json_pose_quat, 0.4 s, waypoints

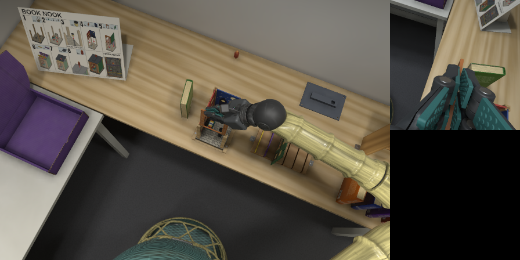R 605 14 362, 10 68 -73, 99 -14 0, 3. Base. Camera 251 -23 1332, 28 8 -96, 27 -96 0
{"arm": {"position": [0.605, 0.014, 0.362], "rotation": [0.239, -0.703, -0.609, -0.278], "gripper": 0.003}, "base": [0.000, 0.000, 0.000]}

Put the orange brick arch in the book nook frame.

{"arm": {"position": [0.605, 0.013, 0.245], "gripper": 0.000}}
